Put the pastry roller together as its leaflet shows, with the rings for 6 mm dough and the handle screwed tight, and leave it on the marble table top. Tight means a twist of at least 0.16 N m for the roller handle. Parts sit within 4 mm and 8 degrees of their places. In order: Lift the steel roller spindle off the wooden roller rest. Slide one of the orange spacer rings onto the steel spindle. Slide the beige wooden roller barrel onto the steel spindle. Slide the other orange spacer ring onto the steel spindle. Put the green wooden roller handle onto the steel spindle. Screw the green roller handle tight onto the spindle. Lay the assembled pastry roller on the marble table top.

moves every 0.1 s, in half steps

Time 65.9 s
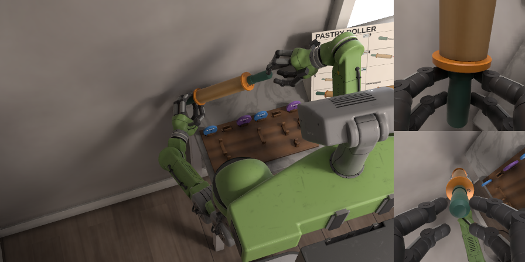C560 R550830488431569521563572470024t518479645i518519645m482519645r482480645e603846426 L484896507527501596569570480022t518520645i518482645m482481646r482519646e500855390

R478526505515484497500t500496502i500506502m500506502r500495502 Li499541475m499542476r499458474
R474528505517484496500 Li499541475m499542476r499458474
R472528504517484496500r500494502 Li499541475m499542476r499458474
R474526505517484496500 Li499541475m499542476r499458474
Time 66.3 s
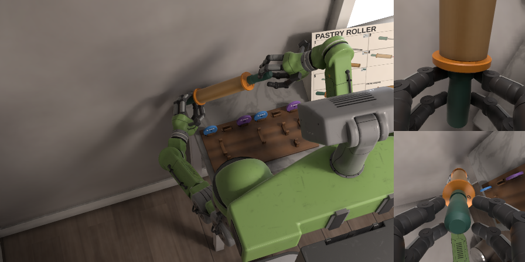C560 R544838490430569521568573489032t518476647i518524646m482524647r482477646e601850426 L484896507527501596569570480022t518520645i518482645m482481646r482519646e500855390

R479520504515486497500 Li499541475m499542476r499458474
R485512501511492498500 Li499541475m499542476r499458474
R494504499504496499500 Li499541475m499542476r499458474
Li499541475m499542476r499458474
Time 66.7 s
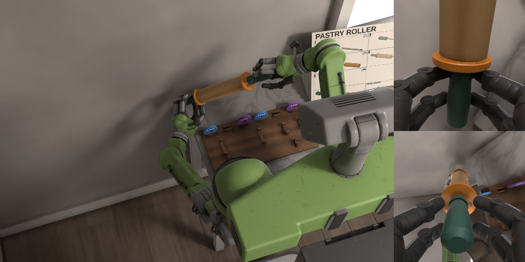C560 R540841491430569521570571499033t518476647i518524647m482524647r482476646e600852425 L484896507527501596569570480022t518520645i518482645m482481646r482519646e500855390

R503498497 Li499541475m499542476r499458474
Li499541475m499542476r499458474
Rt500504500i500497500m500497500r500502500 Li499540475m499542476r499458474
Rt500506500i500495500m500495500r500505500 Li499540475m499542476r499458474
Rt500506500i500495500m500495500 Li499540475m499542476r499458474
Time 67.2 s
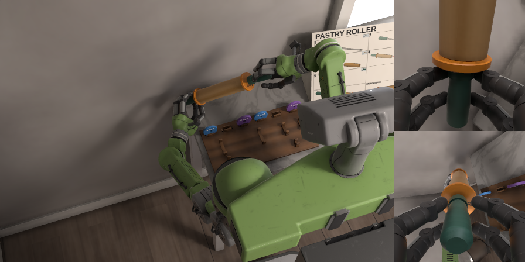C560 R540841491430568521570572499025t518480647i518521647m482521647r482479646e600852425 L484896507527501596569570480022t518520645i518482645m482481646r482519646e500855390

Rt500506500i500495500m500495500r500505500 Li499540475m499542476r499458474
Rt500506500i500495500m500495500r500505500 Li499540475m499542476r499458474
Rt500506500i500495500m500495500r500505500 Li499540475m499542476r499458474
Rt500506500i500495500m500495500r500505500 Li499540475m499542476r499458474
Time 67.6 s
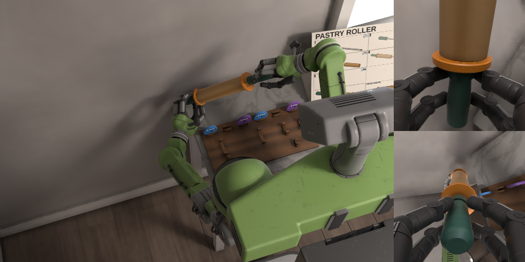C560 R540841491430568521570572499012t518488647i518515647m482515647r482484646e600852425 L484896507527501596569570480022t518520645i518482645m482481646r482519646e500855390

Rt500506500i500495500m500494500r500505500 Li499540475m499542476r499458474
Rt500506500i500495500m500494500r500505500 Li499540475m499542476r499458474
Rt500506500i500495500m500494500r500505500 Li499540475m499542476r499458474
Ri500495500m500500499r500505500 Lt501469485i499540476m499542476r499459475
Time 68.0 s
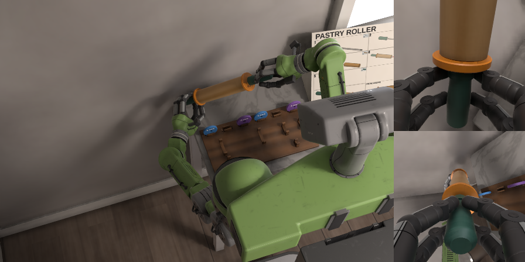C560 R540841491430568521570572499001t518493648i518510647m482512648r482490647e600852425 L484896507527501596569570480022t518520645i518482645m482481646r482519646e500855390

Rt500503499i500494500m500500499r500500499 Li499540476m499542476r499459475
Rt500504498i500498499m500496498r500502499 Li499540476m499542476r499458475
Rt500515492i500482490m500478490r500518491 L502496498499500494500i499540476m499542476r499458474
Rt500525485i500467478m500464479r500533480 Li499540476m499542476r499458474
Rt500531478i500459468m500457468r500541469 Li499540476m499542476r499458474
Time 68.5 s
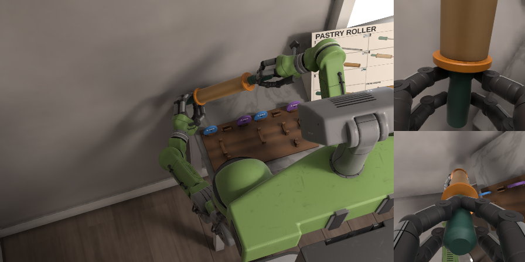C560 R540841491430568521570572499000t519497646i518507646m482506645r482494645e600852425 L484896507528500596569569480022t518521646i518482645m482481646r482519646e500855390

R503498497495506503500m500461471r500538472e499504506 Li499540476m499542476r499458474
R503496497469532510500i500460470 Li499540476m499542476r499458474
R503496497439560517500t498528480 Lt500469484i499540476m499542476r499458474
R503496497425572522500 Li499540476m499542476r499458474
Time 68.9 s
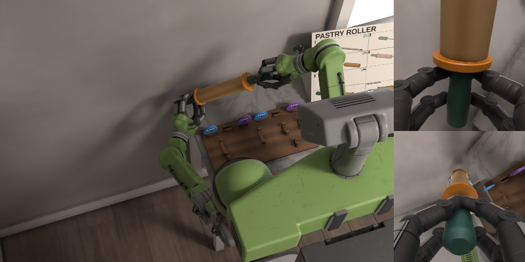C560 R540841491430568521564573476000t520498645i518507646m482505645r482495644e600852425 L484896508528500596569569480022t518520646i518482645m482481646r482519646e500856389

R505498497425574522500 Li499540476m499542476r499458474
R505496497425574522500 Lt501469484i499540476m499542476r499458474
R503496497423576522500 Li499540476m499542476r499459474
R503496497423576522500 Li499540476m499542476r499458474
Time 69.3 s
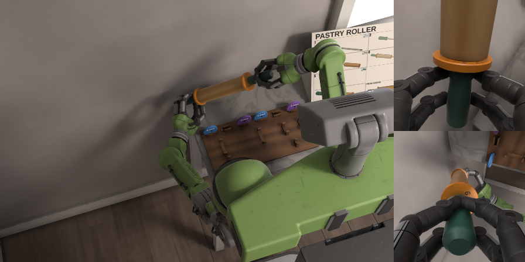C560 R540841491430569521513541410000t520498646i518507646m482505645r482495644e601850423 L484896507528500596569569480022t518521646i518482645m482481646r482519646e500856389

R503496497423574522500 Li499539476m499542476r499458474
R505496497423574522500 Li499539476m499542476r499458474
R504498499423576522500 Li499539476m499542476r499458474
R505498497425576522500 Li499539476m499542476r499458474
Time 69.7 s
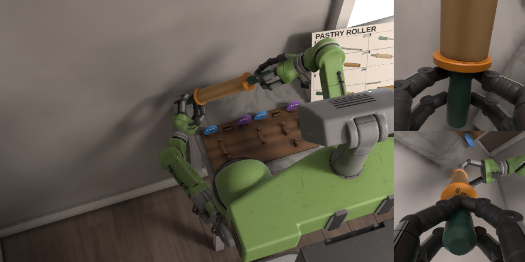C560 R540841492430569520457482412000t520498646i518507646m482505645r482495644e601847421 L484896507528500596569569480022t518521646i518482645m482481646r482519646e500856389

R503496497425574522500 Li499539476m499542476r499459474
R503496497423574522500 Li499539476m499542476r499458474
R503496497423574522500 Li499539476m499542476r499458474
R505498497423576522500 Li499539477m499542476r499458474
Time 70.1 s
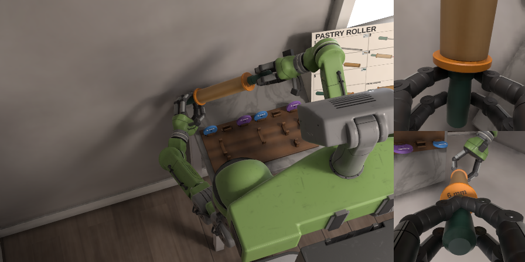C560 R540841491430569520429436471000t520498646i518507646m482505645r482495644e602843419 L484896507528500596569569480022t518520646i518482645m482481646r482519646e500856390

R505496497423576522500 Li499539477m499542476r499458474
R505496497425574522500 Li499539477m499542476r499458474
R505496497425574522500 Li499539477m499542476r499458474
R505496497423574522500 Li499539477m499542476r499458474
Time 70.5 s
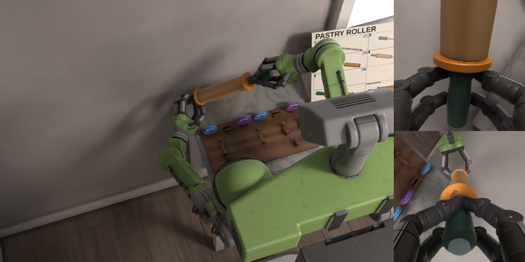C560 R540841491430568520447431549000t520498646i518507646m482505645r482495644e603839416 L484896507528500596569569480022t518520646i518482645m482481646r482519646e500856390

R503496497423576522500 Li499539477m499542476r499458474
R503496497425576522500 Li499539477m499542476r499458474
R503496497425574522500 Li499539477m499542476r499458474
R505496497423574522500 Li499539477m499542476r499458474
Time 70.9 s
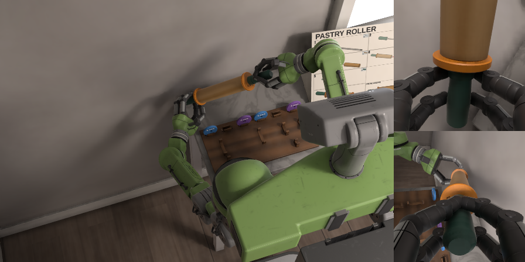C560 R540841492430568521500471596000t520498646i518507646m482505645r482495644e604835413 L484896507528500596569569480022t518520646i518482645m482481646r482519646e500856390

R505496497423574522500 Li498539477m498542476r499458474
R505496497423576522500 Li498539477m498542476r499458474
R505496497423576522500 Li498539477m498542476r499458474
R503496495425574522500 Li498539477m498542476r499458474
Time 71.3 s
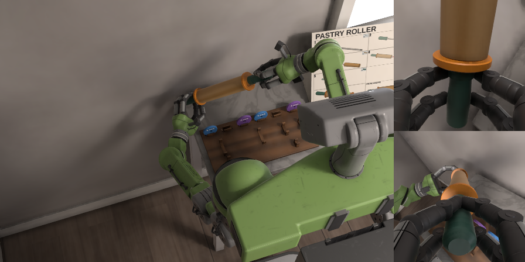C560 R540841492430568520553530579000t520498646i518507646m482505645r482495644e605830411 L484896508528500596569569480022t518520646i518482645m482481646r482519646e500856390

R505496495425574522500 Li498539477m498542476r499458474
R505496497425574522500 Li498539477m498542476r498458474
R502496498430570521500 Li498539477m498542476r498458474
R503496497456544513500 Li498539477m498542476r498459474
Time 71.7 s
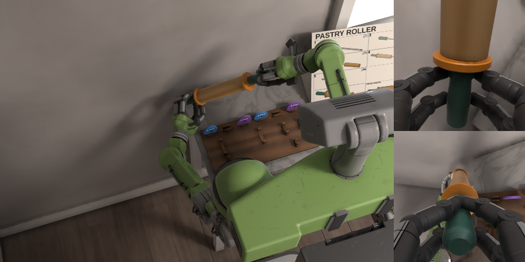C560 R540841492430568521571569514000t520498646i518507646m482505645r482495644e605828410 L484896507528500596569569480022t518521646i518482645m482481646r482519646e500856390

Li498539477m498542476r498458474
Li498539477m498542476r498458474
R505494497500500500500 Li498539477m498542476r498458474
Li498539477m498542476r498458474
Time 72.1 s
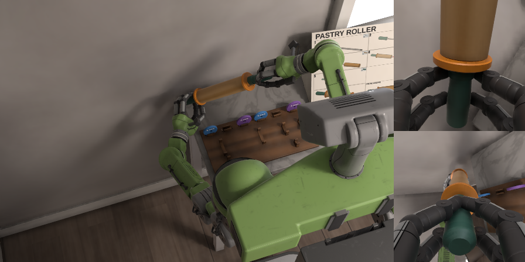C560 R540841491430568521570571504000t520498646i518507646m482505645r482495644e605828410 L484896507528500596569569480022t518521646i518482645m482481646r482519646e500856390

Li498539477m498542476r498458474
Ri500461471m500463472r500536473 Li498539477m498542476r498459474
R503496497504496501500t499518488i500471481m500474483r500526483 Lt501468483i498539477m498542476r498459474
R503496497504496499500t499497497i500495495m500497496r500503496 Li498539477m498542476r498458474
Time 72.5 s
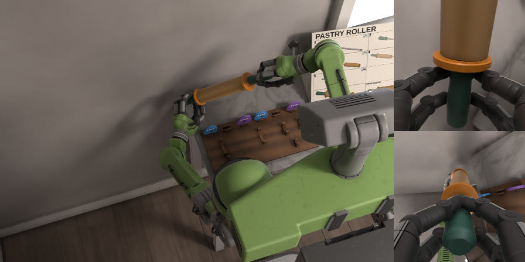C560 R540841491430568521570571505000t520497645i518507645m482505645r482494645e605828410 L484896507527500596569569480022t518520646i518482645m482481646r482519646e500856389

R505494497t499482501i500513501m500515502r500485502 Li498539477m498542476r498458474
R505494497504496499500t499482501i500517501m500519502r500483502 Li498539477m498542476r498458474
R505494497532470493500t499484502i500518502m500519502r500483502 Li498539477m498542476r498458474
R503496497561440483500t498490501i500508501m500509501r500489501 Li498540477m498541476r498458474
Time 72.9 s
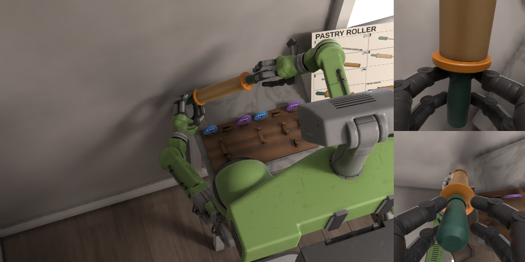C560 R540841491430568521571565528030t519477646i518523646m482523646r482477646e605829410 L484896507527500596570569480022t519520645i518482645m482481646r482519646e500856390

R503500497575428478500t499496501i500502501m500502501r500495501 Li498539477m498542476r498458474
R500498498577426478500t500501500i500499500r500501500 Li498539477m498542476r498458474
R501500496575426478500r500504500 L500494498500500498500i498539477m498542476r498458474
R501498496574426479500i500499500m500499500 Li498539477m498542476r498458474
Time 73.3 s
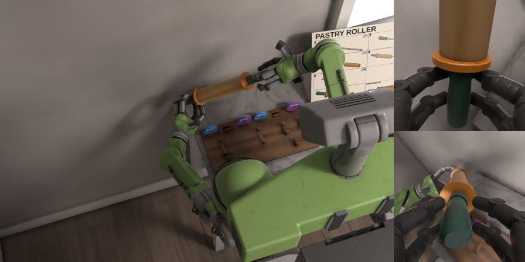C560 R540841491430568521544518588030t519477647i518523646m482523647r482476647e604833412 L484896507527500596569569480022t519520645i518482645m482481646r482519646e500856390

R503498497577424478500 Li498539477m498542475r498458474
R503498497577426478500 Li498539477m498542475r498458474
R500498498577426478500 Li498539477m498542475r499458474
R500500498577426478500 Li498539477m498542475r499458474
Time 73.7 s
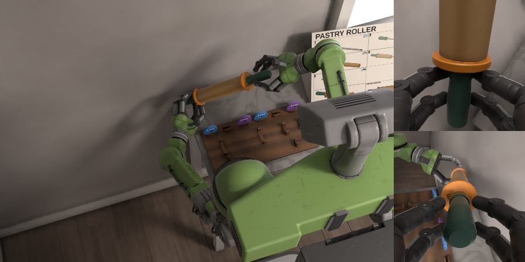C560 R540841491430568521488460591030t519477647i518523647m482523647r482477647e604837414 L484896507527500596569569480022t519520645i518482645m482481646r482519646e500856390

R500498498575426478500 Li498539477m498542475r499458474
R503498497575426478500 Li498539477m498542475r499458474
R503498497575426478500 Li498539478m499542476r499458474
R503498497577424478500 Li498539478m499542476r499458474
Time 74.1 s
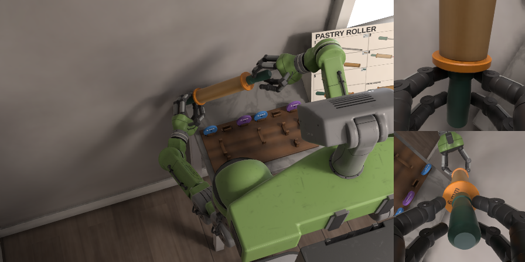C560 R540841491430568521440428535030t519477647i518523647m482523647r482477647e603841417 L484896507527500596569569480022t519520645i518482645m482481646r482519646e500856390

R501498496577424478500 L503496497i499539477m499542475r499458474
R500498498577426478500 Li499539477m499542475r499458474
R500498498575426478500 Li499539477m499542475r499458474
R503498497575426478500 Li499539477m499542475r499458474
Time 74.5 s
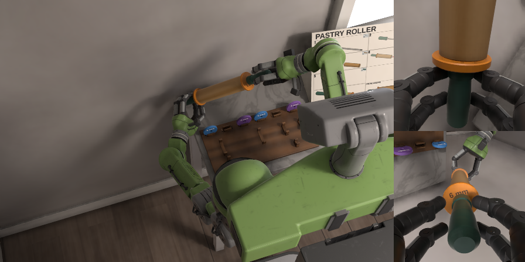C560 R540841491430569520431443456030t519477647i518523647m482523647r482477647e602844419 L484896507527500596569569480022t519520645i518482645m482481646r482519646e500856389

R503498497577426478500 Li499539478m499542476r499458474
R501498496577426478500 Li499539477m499542475r499458474
R500498498575426478500 Li499539477m499542475r499458474
R500498498575426478500 Li499539477m499542475r499458474
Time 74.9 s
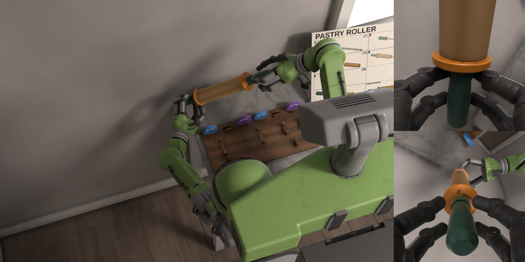C560 R540841491430569521467495406030t519477647i518523647m482523647r482477647e601847421 L484896507527500596569569480022t519520645i518482645m482481646r482519646e500856389

R503498497577426478500 Li499539477m499542475r499458474
R503498497576426480500 Li499539477m499542475r499458474
R503498497576426480500 Li499539477m499542475r499458474
R501498496577426478500 Li499539477m499542475r499458474
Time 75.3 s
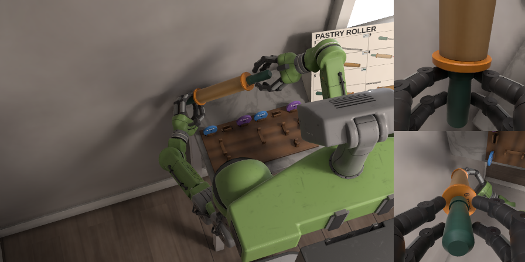C560 R540841491430568521524550417030t519477647i518523647m482523647r482477647e601850423 L484896507527500596569569480022t519520645i518482645m482481646r482519646e500856389

R500498498577426478500 Li499539478m499542476r499458474
R502500498577426478500 Li499539478m499542476r499458474
R503500497577426478500 Li499539477m499542475r499458474
R501498496570432479500 Li499539477m499542475r499458474
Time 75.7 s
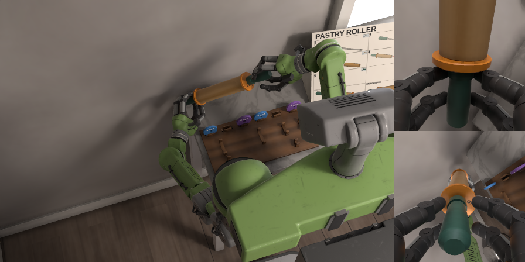C560 R540841491430568521566573482030t519477647i518523647m482523647r482477647e601852425 L484896507527500596569569480022t519520645i518482645m482481646r482519646e500856389

R501498496544458487500 Li499539478m499542476r499458474
Li499539478m499542476r499458474
R503496497502498500500 Li499539478m499542476r499458474
Li499539478m499542476r499458474
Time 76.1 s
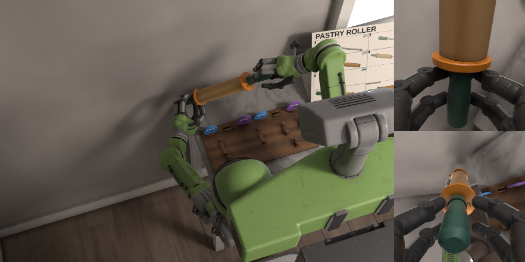C560 R540841491430568521570572500030t519477647i518523647m482523647r482477647e600852425 L484896507527500596569569480022t519520645i518482645m482481646r482519646e500856389

Rt500503500i500497500m500496500r500503500 Li499539478m499542476r499458474
Rt500505500i500495500m500494500r500505500 Li499539478m499542476r499458474
Rt500505500i500495500m500494500r500506500 Li499539478m499542476r499458474
Rt500505500i500495500m500494500r500506500 Li499539478m499542476r499458474
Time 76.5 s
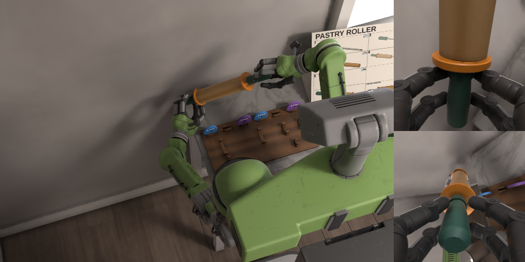C560 R540841491430568521570572499020t519482646i518518647m482517647r482482647e600852425 L484896507527500596569569480022t519520645i518482645m482481646r482519646e500856389

Rt500505500i500495500m500494500r500506500 Li499539478m499542476r499458474
Rt500505500i500495500m500494500r500506500
Rt500505500i500495500m500494500r500506500
Rt500505500i500495500m500494500r500506500
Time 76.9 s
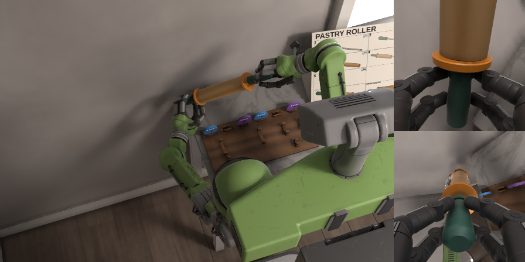C560 R540841491430568521569572499008t519488647i518512647m482511647r482489647e600852425 L484896507527500596569569480022t519520645i518482645m482481646r482519646e500856389

Rt500505500i500495500m500494499r500506499
Rt500499500i500497500m500498499r500507499
Rt500511494i500483492m500482491r500517491
Rt500523487i500468480m500467479r500531480
R502498498496504501500t499531480i500459468m500460469r500539469
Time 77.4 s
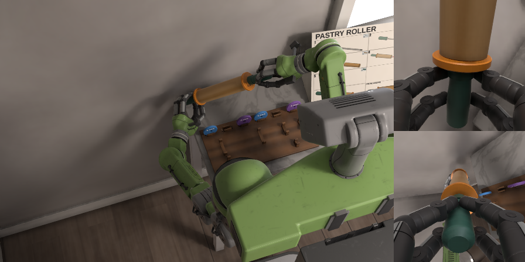C560 R540841491430568521570572499000t519494644i518506645m482505645r482494646e600852425 L484896507527500596569570480022t519520645i518482645m482481646r482519646e500856389

R502498498469532510500t499526483i500462471m500461469r500540469
R503496497439560517500m500461470
R503498497426572521500i500463472
R503496497425576522500
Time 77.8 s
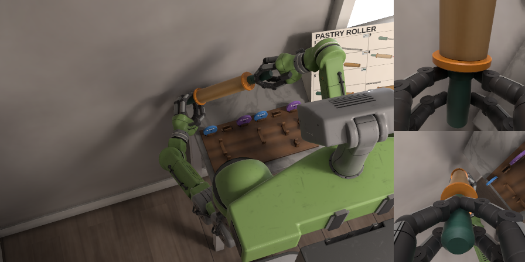C560 R540841491430568520552568449000t520496644i518506645m482504645r482494645e600851424 L484896507527500596569570480022t519520645i518482645m482481646r482519646e500856389

R503496497423576522500t499499503i500499502m500500502r500502501e500496498
R505496497423574522500
R504498499423574522500t499501502i500498501
R502500498423576522500t498509495i500485492m500484492r500516492
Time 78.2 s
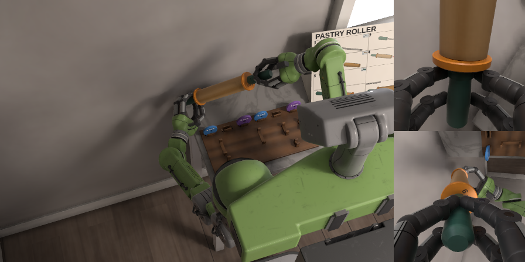C560 R540841491430568520498527404000t520494647i518507647m482506647r482493648e601849423 L484896507527500596569569480022t519520645i518482645m482481646r482519646e500856389

R503500497423574522500t498521487i500468480m500468479r500533479
R501498494423574522500t498530479i500457466m500457465r500544465
R501498496423576522500m500458466
R502498498426574521500 L500496498
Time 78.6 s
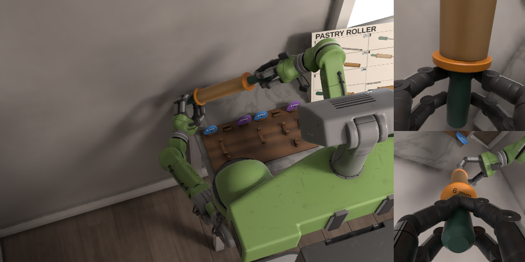C560 R540841491430568520451475416000t520496645i518506646m482504646r482495647e602846421 L484896507527500596569570480022t519520645i518482645m482481646r482519646e500856389

R502498498425574522500
R503498497423574522500
R503498497423574522500
R503496497425574522500
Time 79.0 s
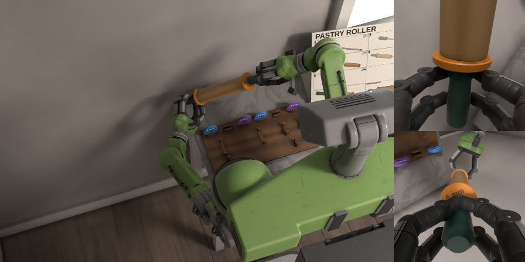C560 R540841491430569520429430491000t520496645i518506646m482504646r482495647e602843418 L484896507527500596569570480022t519520645i518482645m482481646r482519646e500856389

R503496497425574522500
R503498497423574522500e501488494
R503498497423574522500
R503496497425574522500
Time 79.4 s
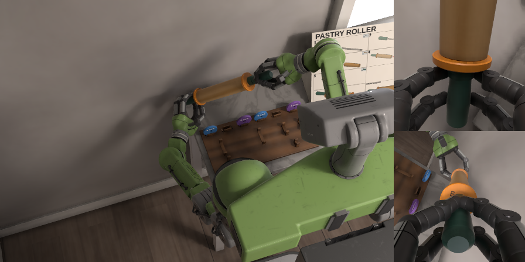C560 R540841491430568520458438566000t520496645i518506646m482504646r482495647e603839416 L484896507527500596569570480022t519520645i518482645m482481646r482519646e500856389

R503498497425574522500
R503498497423576522500
R503496497423576522500
R503496497425574522500
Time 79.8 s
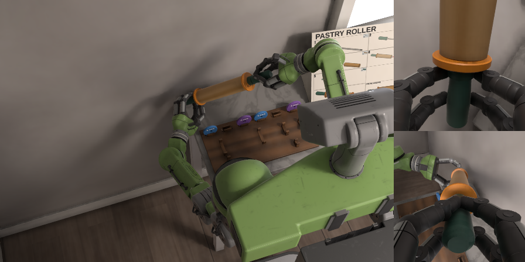C560 R540841491430569521515486598000t520496645i518506646m482504646r482495647e604835413 L484896507527500596569570480022t519520645i518482645m482481646r482519646e500856389

R503498497425574522500
R503498497423574522500
R503496497425574522500
R503496497425576522500
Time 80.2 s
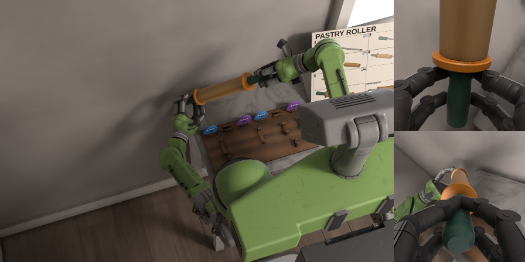C560 R540841491430568521561543566000t520496645i518506646m482504646r482495647e605830411 L484896507527500596569570480022t519520645i518482645m482481646r482519646e500856389

R503498497423576522500
R503496497430568521500
R503496497458542513500
R503496497485516505500
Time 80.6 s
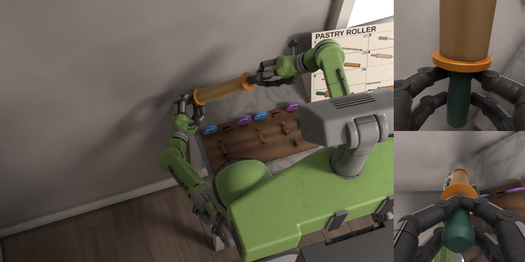C560 R540841491430568521571571506000t520496645i518506646m482504646r482495647e605828410 L484896507527500596569570480022t519520645i518482645m482481646r482519646e500856389

hold
hold
R505496497504496499500t499528481i500459468m500459468r500542467
R505496497506496499500t499518488i500470479m500470479r500531478
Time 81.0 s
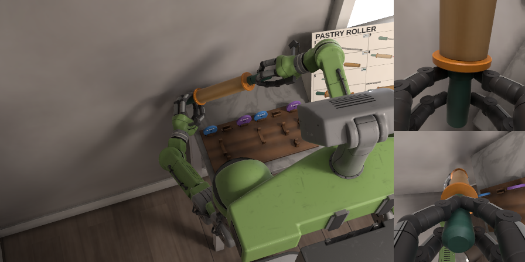C560 R540841491430568520570571505000t520496645i518506646m482504646r482495647e605828410 L484896507527500596569570480022t519520645i518482645m482481646r482519646e500856389

R502498498t499498497i500495494m500496494r500505494
R502498498504496499500t499483501i500514500m500516500r500486500
R503496497531470490500t499482502i500518501m500519501r500483500
R503496497561440483500t499483502i500519502m500520502r500481501
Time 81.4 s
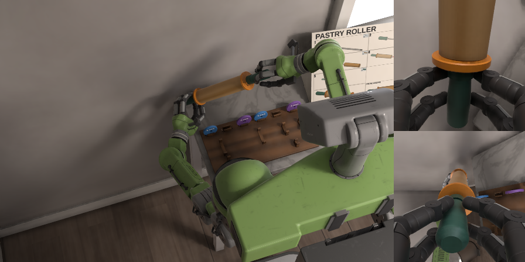C560 R540841492430568521571567519017t520483646i518515646m482515646r482484646e605829410 L484896507527500596569569480022t519520645i518482645m482481646r482519646e500856389

R501498496574426479500t499491501i500509501m500509501r500488500
R500498498577426478500t499499500i500502500m500502500r500497500
R503500497577426478500i500498500r500502500
R503498497577426478500
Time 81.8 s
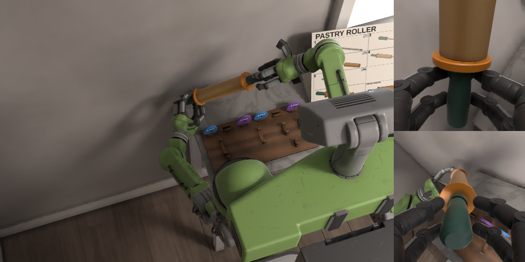C560 R540841491430568521549525583032t518476646i518524646m482524646r482475646e604833412 L484896507527500596569569480022t519520645i518482645m482481646r482519646e500856389

R503498497577426478500t500501500
R501498496577424478500t500501500
R500498498575426478500
R500498498575426478500
